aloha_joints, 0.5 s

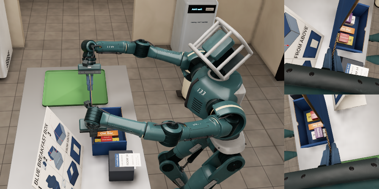R joints 97 24 -77 44 -70 93 -64, 621 -152 1044, 1 48 -88, 100 -2 0, 3. L joints 104 23 -97 40 -53 89 -71, 624 159 1046, 0 -49 -87, -100 1 0, 3. Torso joints 340. Base. Camera 671 1283 2171, -17 -76 -63, -98 16 7
[1.807, 0.400, -1.694, 0.707, -0.920, 1.552, -1.240, 0.02, 1.684, 0.415, -1.352, 0.777, -1.223, 1.621, -1.121, 0.02, 0.340, 0.000, 0.000, 0.000]

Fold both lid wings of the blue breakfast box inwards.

[1.876, 0.541, -1.779, 1.018, -0.927, 1.341, -0.909, 0.00, 1.684, 0.549, -1.382, 1.063, -1.255, 1.470, -0.764, 0.00, 0.340, 0.000, 0.000, 0.000]
